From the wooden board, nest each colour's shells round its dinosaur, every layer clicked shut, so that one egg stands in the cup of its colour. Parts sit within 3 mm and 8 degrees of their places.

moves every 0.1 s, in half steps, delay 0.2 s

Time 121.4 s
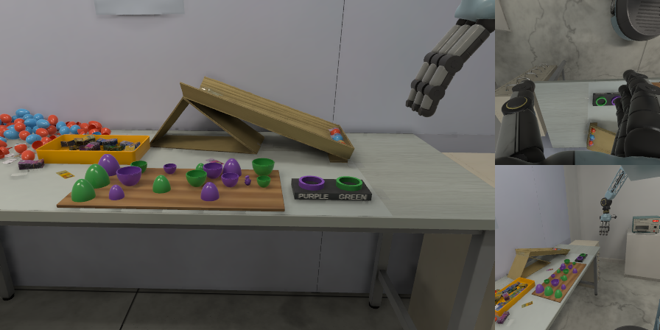C521 R588523383500600500401500511152t500408676i530590678m500590678r470590678e549366320

hold
Ri500503499r500503499
Ri500513494r500513494
Ri500520490r500520490
Ri500528482r500528482
Ri500522485r500522485
Ri500515489r500515489
Ri500507494r500507494
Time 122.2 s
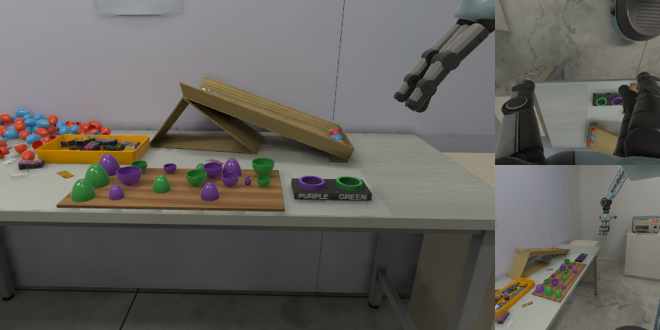C521 R588523383500600500401500511152t500407676i530614666m500590678r470614666e549366320

hold
Ri500501499r500501499
R499500501t500504500m500497500
R494500503500502500500t500507500m500493500
R485504511501506499500t500510500m500490500
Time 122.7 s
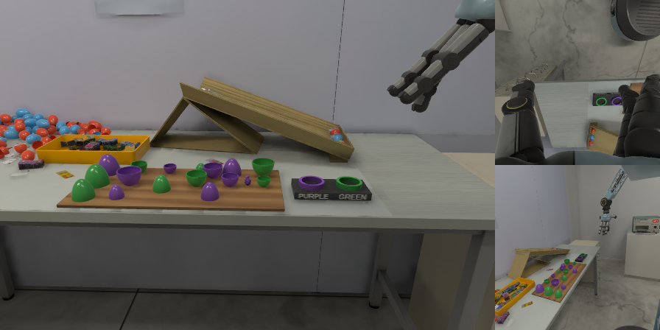C521 R588523383500600500401500511152t500407676i530621660m500590678r470621660e549366319

R474508519501512499500t500511500m500490500
R459514532500518500500t500510499m500490499
R444520543499526499500t500508499m500489499
R431524555499530499500t500506499m500489499
R422526560499534499500t500506500m500490500
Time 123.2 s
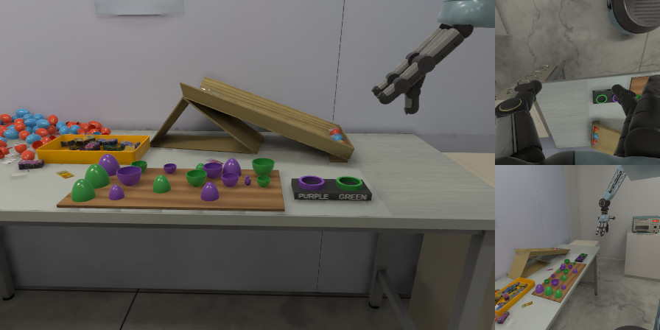C521 R582525387500600500402500521129t500422676i530623659m500575678r470623659e548365324

R418528561500536500500t500507500m500490500e477492594
R418530561500538500500t500508500m500489500e473496598
R418530561499536499500t500509500m500488500e468502602
R419530563499536499500t500509500m500488500e463502604
R416530563499536499500t500509500m500488500
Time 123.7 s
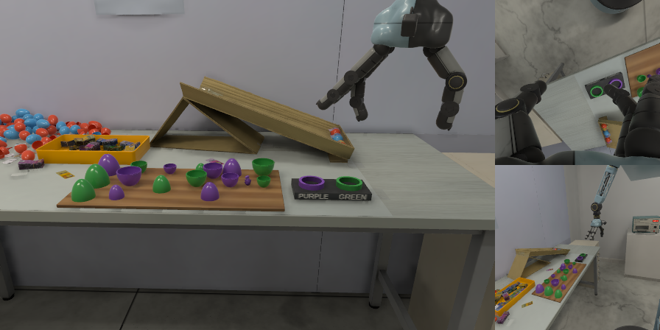C521 R563532402501600499414501550104t500431676i530623659m500559678r470623659e543362347

R418530561500536500500t500509500m500488500
R418528561500536500500t500509500m500488500
R418530561499536499500t500509500m500488500
R416528563499536499500t500509500m500488500
R416530563499536499500t500509500m500488500
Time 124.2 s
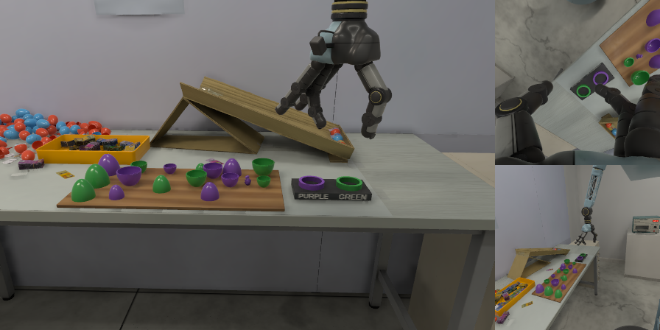C521 R543540417502600498434502575075t500443676i530623659m500541678r470623659e532364374

R419530560500538500500t500510500m500488500
R419530560500538500500t500512500m500489500
R418530561499536501500t500512500m500495500
R418528561497536500500t500512500m500495500
R421528559499534499500t500512500m500496500
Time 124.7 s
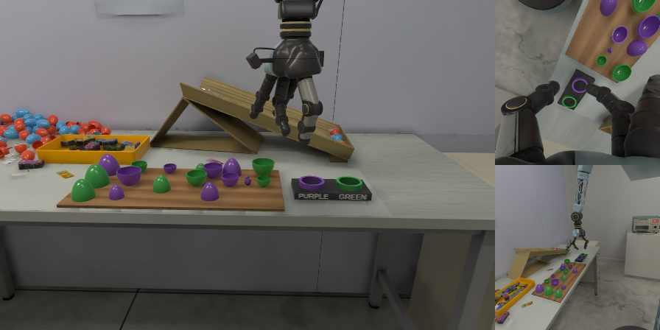C521 R523548432501600497462504592044t500457676i530623659m500524678r470623659e515368397

R427524556500532500500t500512500
R437520547500528500500t500513500m500498500
R453516535500522500500t500503499m500494499
R469512523500514500500t500510496i500499501m500483493r500499501
R485506513t500502500i500502498m500501501r500502498
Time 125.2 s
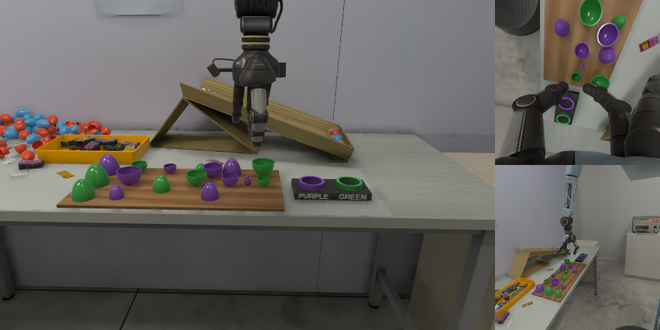C521 R505554446500600495490505599023t500473676i530623659m500520678r470623659e500375412

R494502505500502500500t500502500m500501500r500502498e501502499
R497500500t500507498i500499500m500495498r500499500
Rt500501501i500503497m500505502r500503497
Ri500505496m500506502r500505496
Rt500498502i500505496r500505496
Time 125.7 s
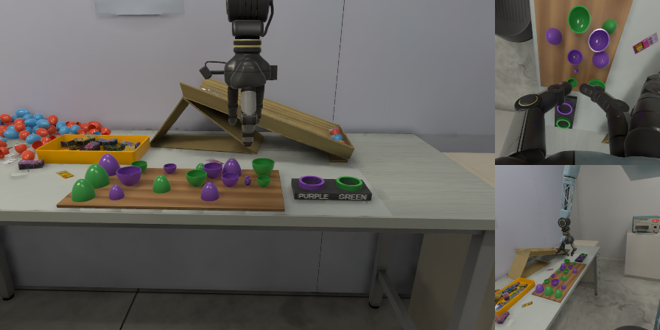C521 R501555448500600495494505600008t500479674i530620661m500511675r470620661e496377415

Ri500504496r500504496
Ri500501499
Ri500501499
Ri500503497r500504496
R500500500
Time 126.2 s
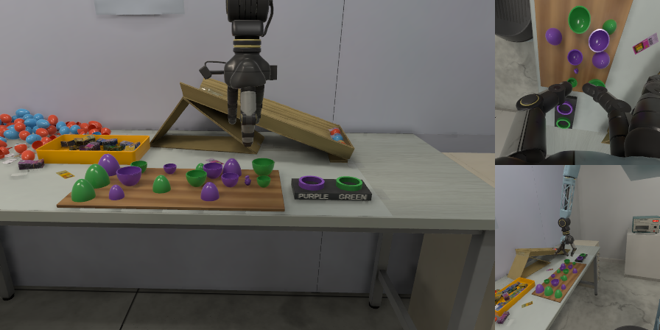C521 R501555448500600495494505600018t500478676i530622659m500519678r470622660e496377415

R500504500r500505496
R500512497r500505496
R500528492r500503497
R502546487
R502564487
R503572492
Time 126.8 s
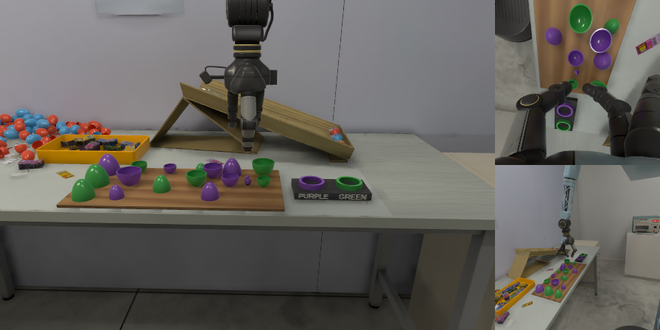C521 R501559447500600494494506600018t500478676i530622659m500519678r470624658e496379415

R500568494r500503497
R499554499
R500534500
R500518500
hold
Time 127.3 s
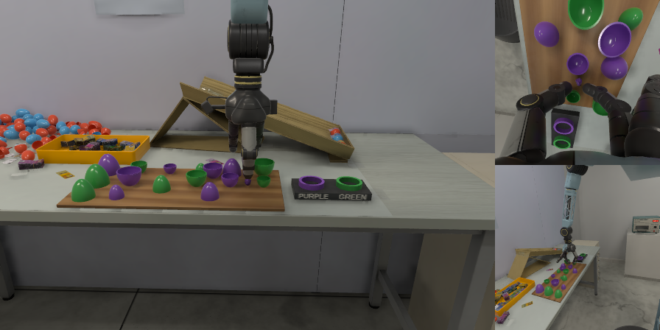C521 R502575446500600494494506600018t500478676i530622659m500519678r470622659e496394415

hold
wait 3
R500504500t500502500i500503497m500498500r500503497
R499506501t500502499i500502498m500498499r500502498
R499506501t500502499i500500499m500497499r500500499
Rt500503500i500503497m500498500r500503497
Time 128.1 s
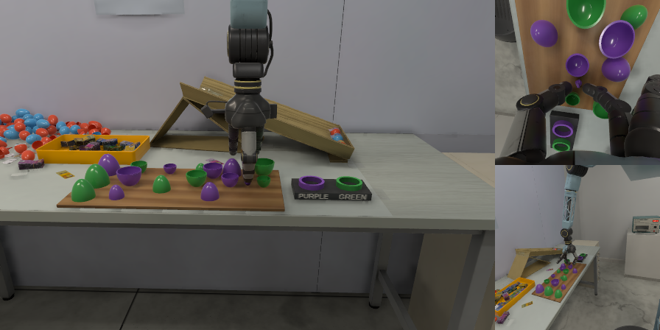C521 R502576446500600495494505600018t500478676i530622659m500519678r470622659e496397415

Rt500504501m500497501
Rm500497501
Rt500505500m500496500
Rt500506500m500495500
Rt500506500m500495500
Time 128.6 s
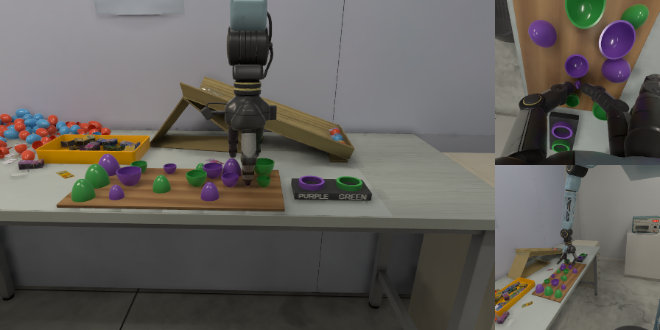C521 R502577446500600495494505600010t500482676i530620661m500515678r470620661e496398415

Rt500505500m500495500
Rt500502499m500497499
Ri500502498m500497498r500502498
Ri500501499r500501499
Ri500500499r500500499
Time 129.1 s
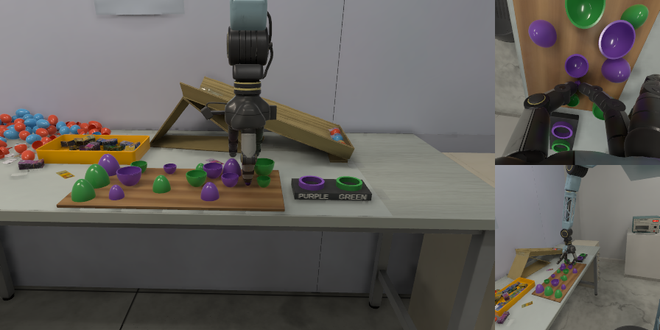C521 R502577446500600495494505600001t500487677i530621661m500512679r470621661e496397415

Ri500501499r500501499
hold
hold
R500488500
R500472500i500503498r500503498
R494446503500504500500
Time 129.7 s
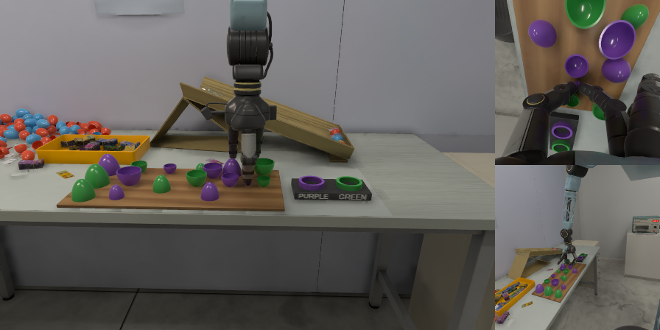C521 R502577446500600495494505600002t500487676i530617664m500512678r470617664e496398415

R481432506500512500500
R454444518500532500500
R424470529500552500500
R392490539499570501500
R375496547499580501500
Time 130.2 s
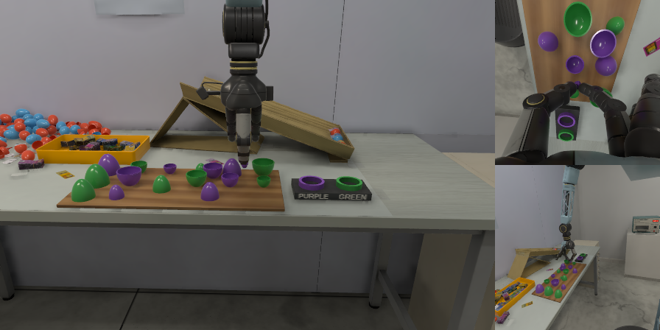C521 R498565447500600495504505600002t500487676i530619662m500512678r470619662e493385418

R368498548500586500500
R370500548500586500500
R382500543501578501500
R405500535501564501500
R438500521501542501500
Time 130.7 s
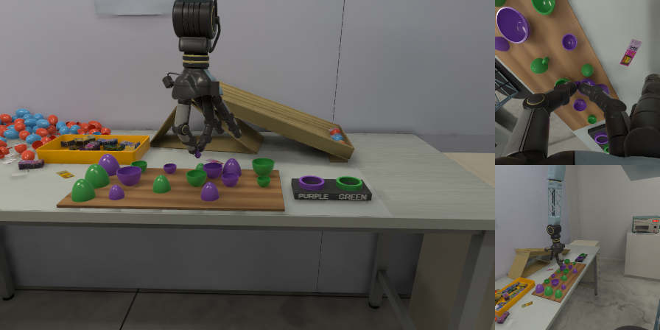C521 R468564458497600496566505575002t500487676i530619662m500512678r470619662e467383430

R465500513501522501500
R487500504
R496498501500502500500
hold
R500500500
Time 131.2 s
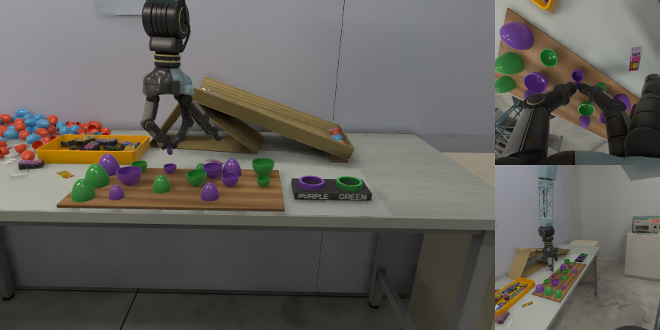C521 R454564463495600498588505548002t500487676i530619662m500512678r470619662e454384434

hold
hold
hold
hold
R499506501
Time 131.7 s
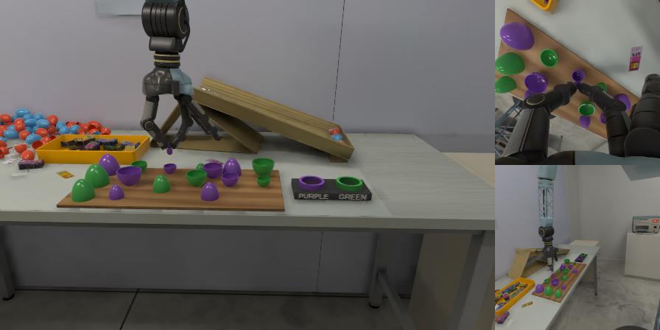C521 R454564463496600498588505548002t500487676i530619662m500512678r470619662e454383434

R500514503
R500526503
R500534503
R500538500
R500534500
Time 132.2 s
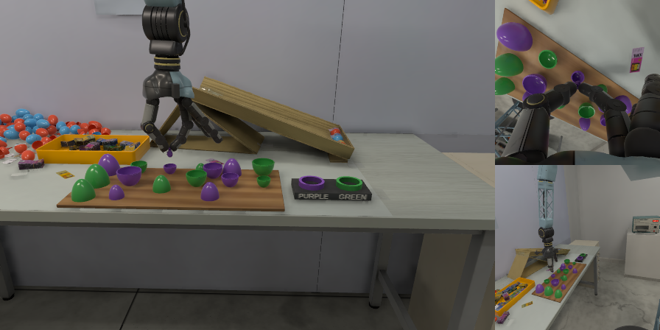C521 R454566464496600498588505548002t500487676i530619662m500512678r470619662e454386434

R500528500
R500522500
R500514500
R501508499
R500502500
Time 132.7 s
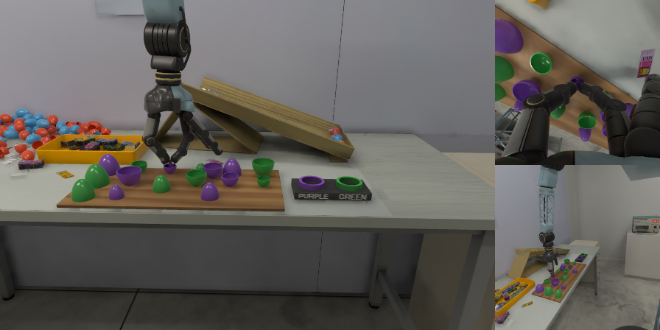C521 R454574464496600498588505548002t500487676i530619662m500512678r470619662e453394434

hold
hold
Rt500501500m500499500
Rt500499500m500500501
Rm500501500
hold
